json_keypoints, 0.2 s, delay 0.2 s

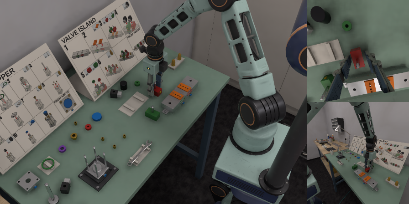R 483 -164 30, 0 0 -100, -12 -99 0, 46. Base. Camera 8 765 1115, 31 -59 -75, -89 -46 0
{"arm": {"points": [483.0, -163.0, 149.9, 487.0, -130.8, 29.7, 479.3, -196.2, 30.0]}, "base": [0.0, 0.0, 0.000]}

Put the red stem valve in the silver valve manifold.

{"arm": {"points": [482.4, -163.1, 149.2, 485.3, -141.9, 29.1, 480.2, -185.4, 29.3]}, "base": [-0.1, 0.0, 0.000]}
